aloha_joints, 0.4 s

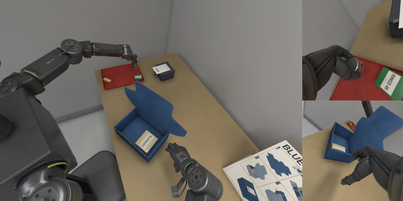R joints 88 90 -91 114 122 -61 -55, 403 -320 980, 1 7 -100, 35 94 7, 74, tips 13 -4 104, 18 83 106, 4 83 105, -11 83 102, -23 82 89. L joints 91 32 -117 51 71 -50 68, 710 344 888, 0 0 -100, -84 -55 0, 37, tips 13 -12 104, 17 -62 105, 3 -61 105, -10 -56 102, -23 -75 92. Torso joints 705. Base. Camera 242 -348 1571, 40 42 -81, 75 -66 2
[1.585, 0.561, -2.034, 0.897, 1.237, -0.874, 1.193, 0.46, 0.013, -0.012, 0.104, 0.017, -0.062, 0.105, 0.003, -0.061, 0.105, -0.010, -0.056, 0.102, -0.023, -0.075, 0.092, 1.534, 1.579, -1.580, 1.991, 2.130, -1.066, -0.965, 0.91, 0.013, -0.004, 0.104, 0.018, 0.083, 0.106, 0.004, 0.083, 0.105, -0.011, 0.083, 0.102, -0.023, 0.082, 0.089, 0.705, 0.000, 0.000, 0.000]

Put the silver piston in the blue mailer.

[1.621, 0.578, -2.023, 0.926, 1.246, -0.910, 1.176, 0.28, 0.013, -0.029, 0.101, 0.017, -0.051, 0.103, 0.004, -0.053, 0.103, -0.010, -0.054, 0.102, -0.024, -0.076, 0.091, 1.534, 1.579, -1.580, 1.992, 2.130, -1.066, -0.965, 0.92, 0.013, -0.004, 0.104, 0.018, 0.083, 0.106, 0.004, 0.083, 0.105, -0.011, 0.082, 0.102, -0.024, 0.083, 0.088, 0.705, 0.000, 0.000, 0.000]
